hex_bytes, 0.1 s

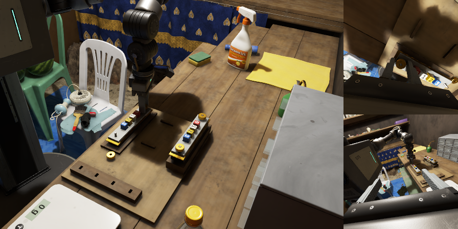R -498 323 443, 61 20 77, 78 2 -63, 110. L -69 595 807, 0 100 0, -19 0 -98, 32. Camera 655, 3 61 79, 100 -5 0

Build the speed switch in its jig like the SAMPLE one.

8008008008008008000008008008007FF80255FB57
